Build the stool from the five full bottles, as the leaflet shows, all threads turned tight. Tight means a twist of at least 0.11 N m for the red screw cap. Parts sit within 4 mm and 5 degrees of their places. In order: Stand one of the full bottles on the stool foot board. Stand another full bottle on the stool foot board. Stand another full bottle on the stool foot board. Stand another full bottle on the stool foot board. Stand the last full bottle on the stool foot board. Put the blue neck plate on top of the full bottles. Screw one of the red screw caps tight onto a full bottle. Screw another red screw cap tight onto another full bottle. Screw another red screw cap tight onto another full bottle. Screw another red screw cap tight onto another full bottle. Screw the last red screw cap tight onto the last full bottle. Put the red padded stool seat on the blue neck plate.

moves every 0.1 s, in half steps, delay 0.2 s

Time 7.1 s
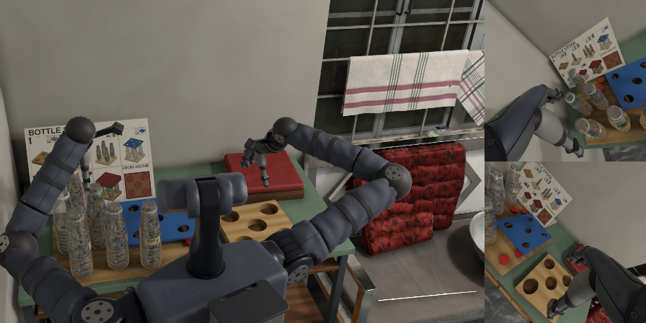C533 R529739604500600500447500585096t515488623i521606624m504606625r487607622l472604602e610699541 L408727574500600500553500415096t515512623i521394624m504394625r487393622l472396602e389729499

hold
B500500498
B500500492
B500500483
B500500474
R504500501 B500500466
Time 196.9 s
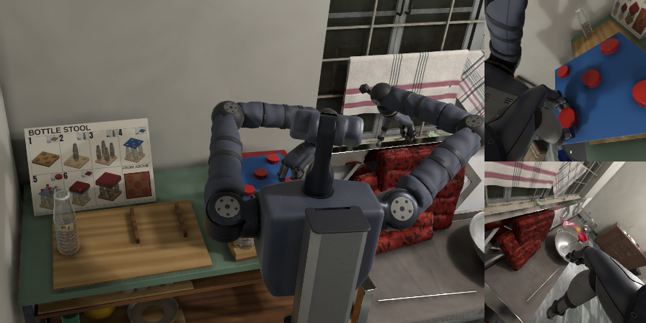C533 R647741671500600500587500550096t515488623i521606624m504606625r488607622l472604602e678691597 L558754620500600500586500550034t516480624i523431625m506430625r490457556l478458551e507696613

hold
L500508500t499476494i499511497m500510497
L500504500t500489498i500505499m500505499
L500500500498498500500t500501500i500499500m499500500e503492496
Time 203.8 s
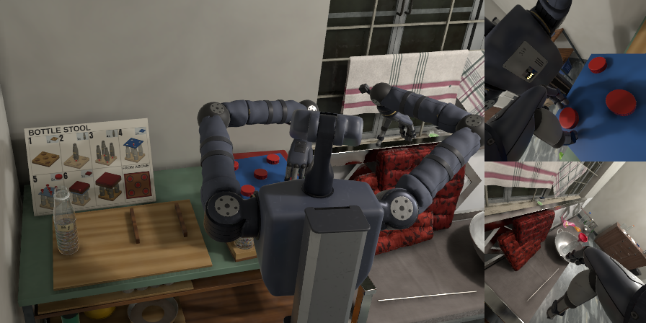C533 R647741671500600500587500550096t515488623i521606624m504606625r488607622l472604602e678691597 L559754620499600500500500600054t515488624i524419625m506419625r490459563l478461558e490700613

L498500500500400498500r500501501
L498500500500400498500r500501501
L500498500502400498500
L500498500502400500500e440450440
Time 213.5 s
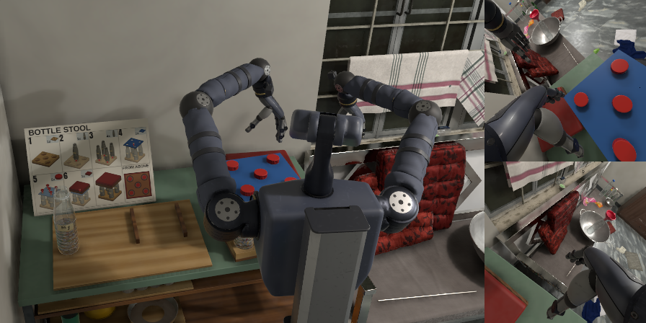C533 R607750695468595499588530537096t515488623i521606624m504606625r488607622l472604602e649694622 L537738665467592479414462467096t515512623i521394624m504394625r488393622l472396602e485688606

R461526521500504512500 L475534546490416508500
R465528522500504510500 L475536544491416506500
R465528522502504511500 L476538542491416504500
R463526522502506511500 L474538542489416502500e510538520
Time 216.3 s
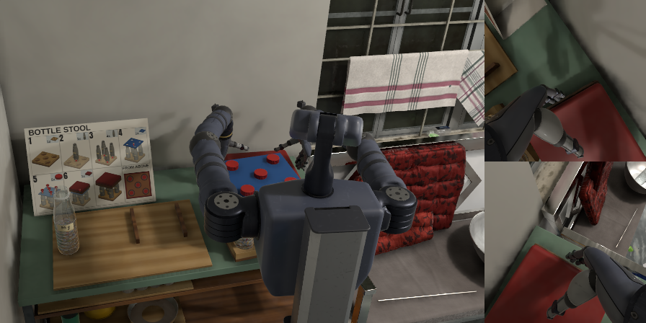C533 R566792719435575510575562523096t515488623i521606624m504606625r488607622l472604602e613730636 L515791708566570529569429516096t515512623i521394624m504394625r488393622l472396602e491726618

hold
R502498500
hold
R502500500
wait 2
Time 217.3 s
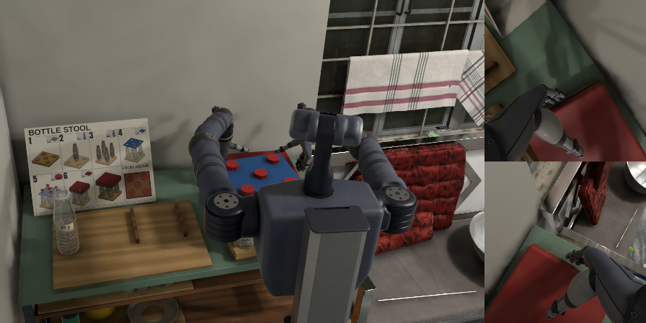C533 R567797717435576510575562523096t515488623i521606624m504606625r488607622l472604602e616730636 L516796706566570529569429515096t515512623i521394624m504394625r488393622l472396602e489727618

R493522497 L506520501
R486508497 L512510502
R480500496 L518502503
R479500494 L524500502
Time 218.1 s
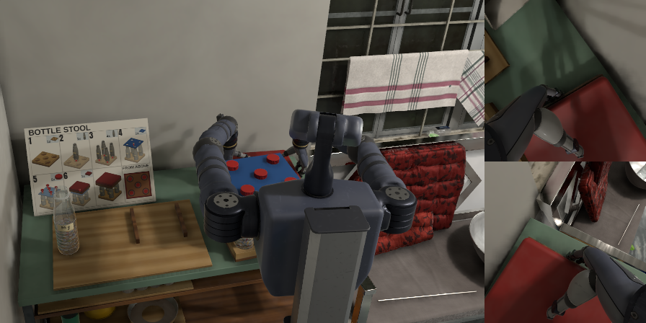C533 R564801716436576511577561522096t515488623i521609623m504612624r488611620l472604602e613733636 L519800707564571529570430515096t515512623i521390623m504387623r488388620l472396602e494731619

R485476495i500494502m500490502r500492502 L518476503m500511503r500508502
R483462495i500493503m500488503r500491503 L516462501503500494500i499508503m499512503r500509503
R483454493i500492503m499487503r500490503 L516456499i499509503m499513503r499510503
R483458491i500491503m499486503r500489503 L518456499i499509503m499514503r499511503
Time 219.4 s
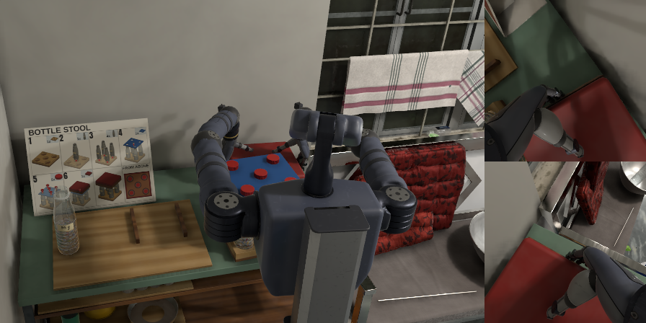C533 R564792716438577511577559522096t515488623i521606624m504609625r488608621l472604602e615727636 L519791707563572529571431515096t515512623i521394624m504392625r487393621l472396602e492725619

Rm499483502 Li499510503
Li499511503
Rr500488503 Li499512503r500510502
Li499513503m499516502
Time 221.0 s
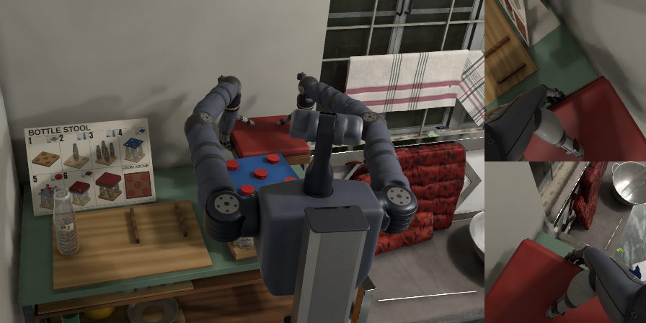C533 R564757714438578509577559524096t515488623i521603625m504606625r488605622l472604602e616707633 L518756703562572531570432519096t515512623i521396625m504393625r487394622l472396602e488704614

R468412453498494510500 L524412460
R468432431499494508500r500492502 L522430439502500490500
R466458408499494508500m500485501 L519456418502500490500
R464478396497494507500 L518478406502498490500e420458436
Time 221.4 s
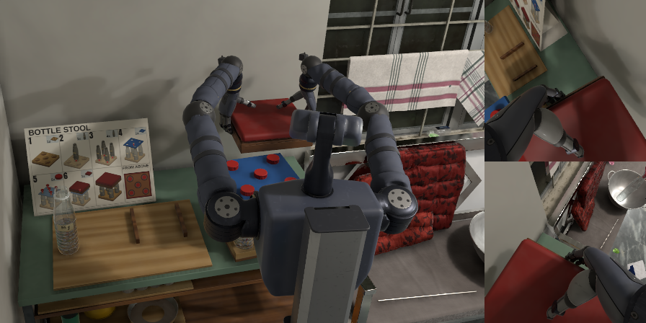C533 R564738708437577508576559526096t515488623i521603625m504606625r488606622l472604602e620697629 L518737696561573533571432520096t515512623i521396625m504393625r488394621l472396602e482693607

R465490394497494507500 L518488402e425466433
R465496394 L516494401502500490500i499513503r500507502e430478436
R467498392496494509500i499487503r499491503 L516496401502500490500e438484438
R467496392496492509500m499484502 L516494403502498490500r500507502
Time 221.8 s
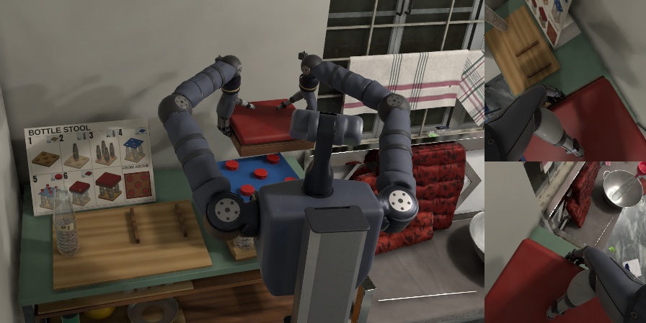C533 R561735688438578507576558527096t515488623i521604624m504607625r488607621l472604602e633690625 L516734676560572534570432522096t515512623i521396625m504393625r488393621l472396602e465685593

R467494392e528478479 L516494403m500517502
R469496393497494507500e520476479 L516494403502498490500
R467498392m500482502e518480481 L514496403m500518502
R467500392496496509500e513484484 L514500403
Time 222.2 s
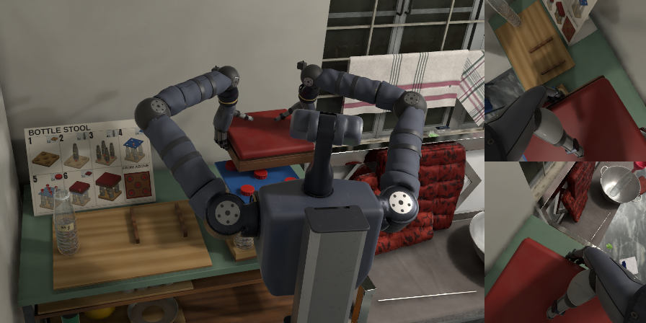C533 R559734668438578505576559529096t515488623i521605624m504608625r487608622l472604602e641684619 L514734654560573535569432523096t515512623i521395624m504392625r488392621l472396602e453683579

R469504395496494509500r500489502e511486486 L514504405504498491500m499519502
R472508409m500481502e506488489 L515508419r500509503
R475512428496496509500 L515510442m499520502
R476510453i500486503m500480502r501488503 L516508468
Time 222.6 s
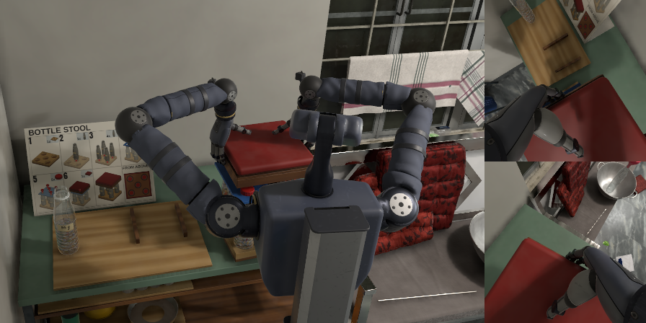C533 R556735647438578504575558531096t515488623i521606624m504608625r487608621l472604602e643680616 L512735633559573536569432524096t515512623i521394624m504391625r488392621l472396602e444685566

R478504478 Lm500521502
L520498504r500510502
Rm500479502 Lm500522502
L519496506504498489500r500510502
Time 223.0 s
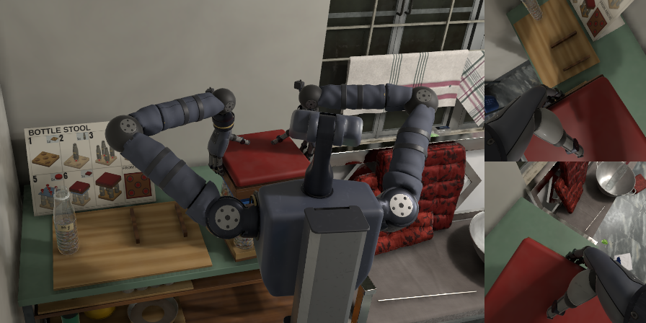C533 R555737640438578503575558531096t515488623i521606624m504608625r488608621l472604602e644680615 L512737626559573535569432525096t515512623i521394624m504392625r488392622l472396602e442686563

Rr500487503 L519498506r500510502
R479512490m499478502 L519510508504500491500m499522502
R479530492496500511500 L518526512m499523502
R479528494 L518526512
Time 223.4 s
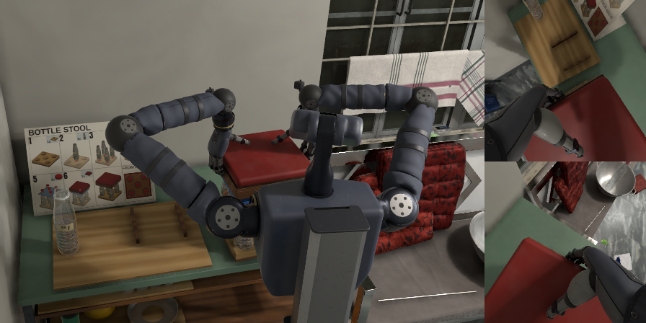C533 R555738640438578503575558531096t515488623i521605624m504608625r488608621l472604602e644680615 L512737625559573535569432525096t515512623i521394624m504392625r488392621l472396602e442686563

R479514492 L519514508504500489500r500511503
R478506490m500477502r500486503 L519506506m500524502
R478504488 L520504504
R478506490 L519506506
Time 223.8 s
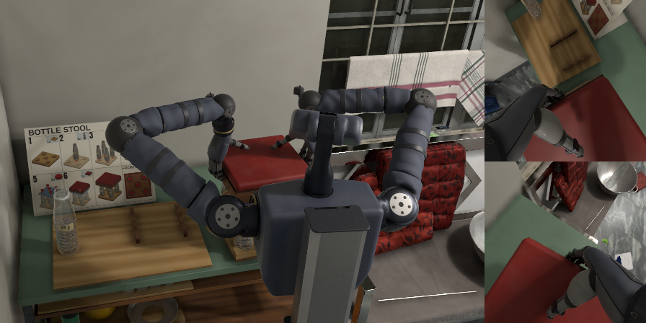C533 R555743641438578502575559531096t515488623i521605624m504608625r488608621l472604602e644682617 L512742626559573534569433525096t515512623i521394624m504392625r487392621l472396602e442688564

R479508492m499476502 L521508508m500525502
R479506492
hold
hold
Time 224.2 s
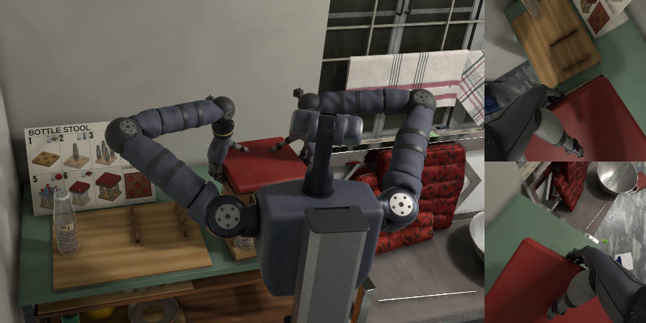C533 R555745641438578502575559531096t515488623i521605624m504608625r488608621l472604602e643683617 L512744626559573534569433525096t515512623i521394624m504392625r488393622l472396602e441688565

R478502488m500476502r500486503 L519502506504500491500m500526501
R478506490m500475502 L521506506r500512502
R479508492496498511500r499485503 L521504506506496491500e504494501
R479506492496496511500 L522502504e505490497
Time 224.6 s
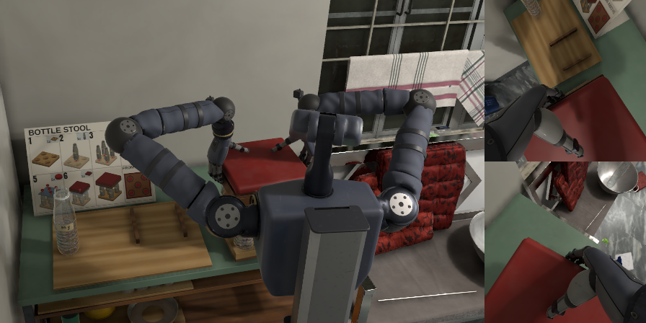C533 R555746640438578502575559531096t515488623i521605624m504608625r488607621l472604602e643683618 L512745626558574534570433525096t515512623i521394624m504392625r488393622l472396602e442688565

R479506490 L524506504m499526502e502494498
R478508490m499475502 L522508504504498489500e502500502
Lr500510503
Rr500486503 L521502508
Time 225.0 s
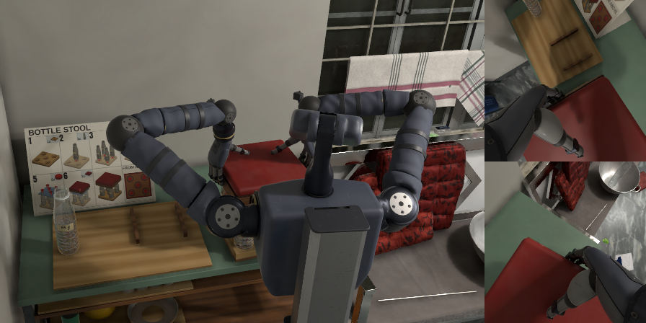C533 R556747641437578501574559531096t515488623i521605624m504607625r487607621l472604602e644684618 L512746625557574535570434526096t515512623i521395624m504393625r488394621l472396602e442686565

hold
hold
R487506494r500487503 L511502506
R496506497 L502502502r499509502
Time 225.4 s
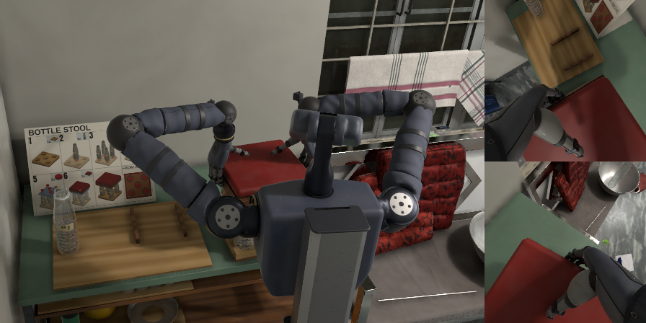C533 R556747641438578502575558532096t515488623i521604624m504606625r488606622l472604602e643684618 L512747625557574535570434527096t515512623i521396625m504394625r488394622l472396602e443686565

R506504503 L492500499r499507502
R515502507i499491502m500482501r500493501 L485498495m500519501r500504501
R523500508499500508500m500486500r500497501 L477498492m500515500r501500500
R529496509i500500501m500492499r500504499 L472498489i500499500m500508500r501494498
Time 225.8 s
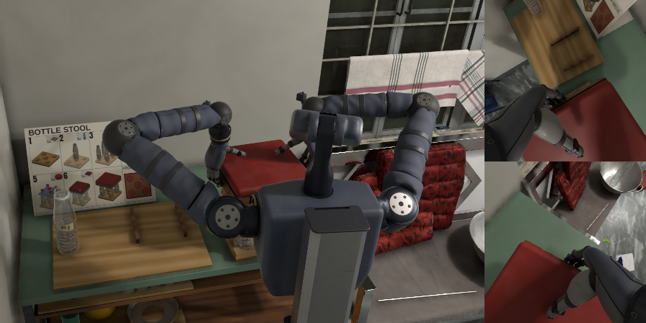C533 R559748642436577500573561531091t515488623i520593627m503594627r487596624l472604602e648686618 L508747625559572536568431526091t515512623i520406627m503406627r487402624l472396602e439690561

R529490509i501511498m500501500r500510498e529502487 L472492487i501489498m501500500r500492498
R525484509i501513497m500515499r500510498 L476482489i501487497m500484499
R521468508m500518499 L481468492m500481498
R523454508i500506498m501514498r500503499 L479454492m500485498r500499499
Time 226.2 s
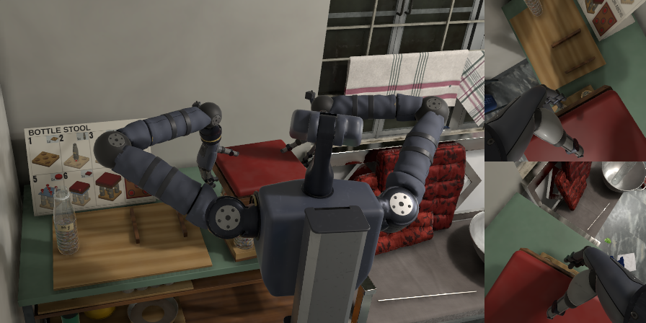C533 R564746644434575500571563531093t515488623i521600626m503592627r487604623l472604602e654687615 L503745622561570537566430525094t515512623i521398626m504409627r487395622l472396602e435695555

R541440518 L460442484m500493499
R564434526 L436436474i500499500
R582444529m500501500 L419442467
R586456532e553512467 L415454466
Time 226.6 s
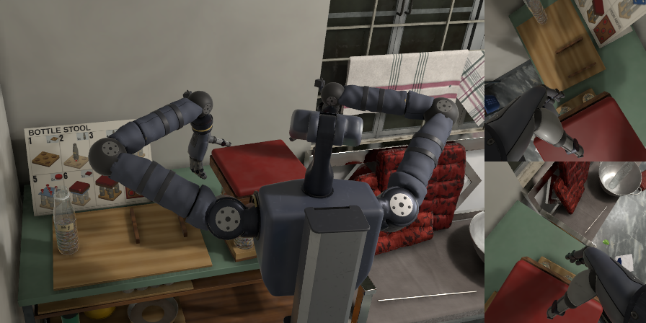C533 R574734648434575500571563531096t515488623i521605625m504605625r487607622l472604602e661687610 L493733619561570537566429526096t515512623i521395624m504394625r487394621l472396602e432698548

R572468530e540508473 L428468472
R553478522 L447480480
R528490511 L471490491
hold
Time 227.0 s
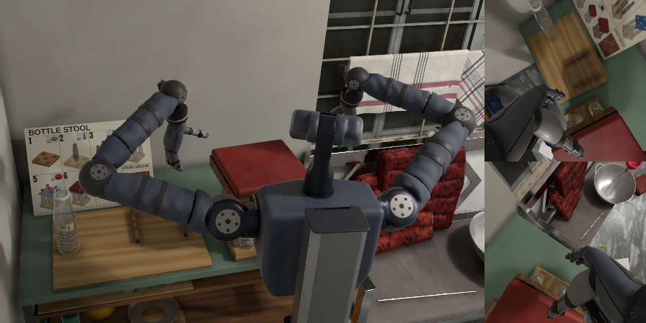C533 R590726654434575500571563531096t515488623i521605624m504606625r487607622l472604602e671689605 L478725613561570537566429525096t515512623i521396625m504394625r487394621l472396602e429707540

hold
hold
hold
hold
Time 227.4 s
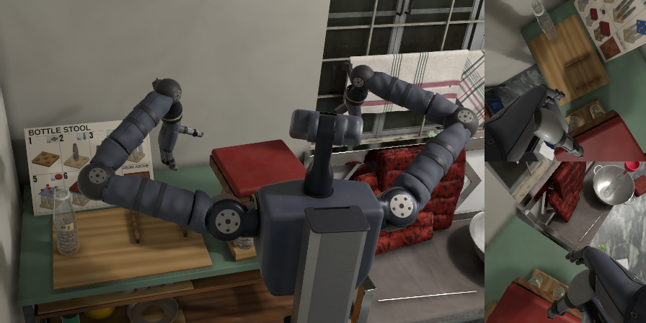C533 R591726654434575500571563531096t515488623i521605624m504606625r487607622l472604602e671689604 L477725613561570537566430525096t515512623i521396625m504394625r487394621l472396602e428707540

hold
hold
hold
hold
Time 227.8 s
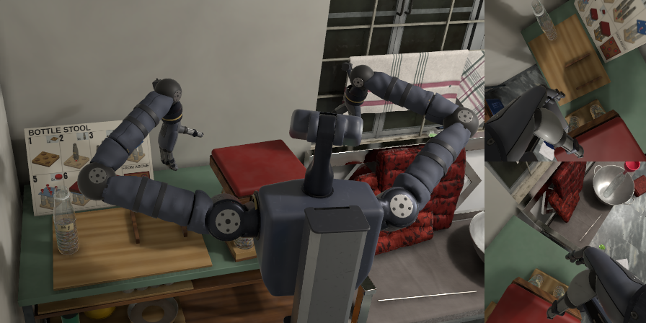C533 R591726654434575500571563531096t515488623i521605624m504606625r487607622l472604602e671689604 L477725613561570537566430526096t515512623i521396625m504394625r487394621l472396602e428707540

hold
hold
hold
hold
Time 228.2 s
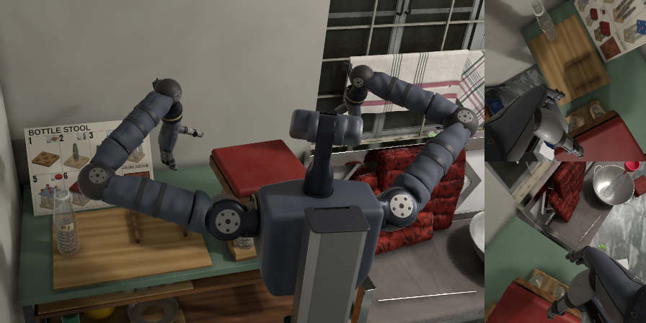C533 R591726654434575500571563531096t515488623i521605624m504606625r487607622l472604602e671689604 L477725613561570537566430526096t515512623i521396625m504394625r487394621l472396602e428707540

done
